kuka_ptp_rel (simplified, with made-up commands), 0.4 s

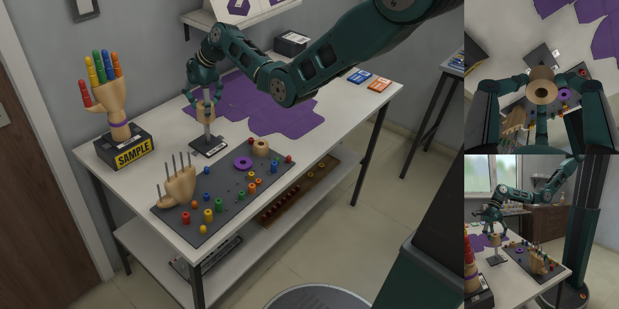R joints 6 34 67 24 -69 141, 619 -15 160, 0 0 -100, -86 -51 0, 52, tips 0 -33 152, 29 17 152, -31 18 152. Torso joints 766. Base. Camera -147 542 790, 57 -49 -66, -66 -75 -1

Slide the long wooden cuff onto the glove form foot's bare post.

PTP_REL {A1 -0.08, A2 3.06, A3 -22.90, A4 5.58, A5 17.74, A6 -10.52}
GRIP(37.2)
SET_index({index_x -1.4, index_y 0.0, index_z -0.3})
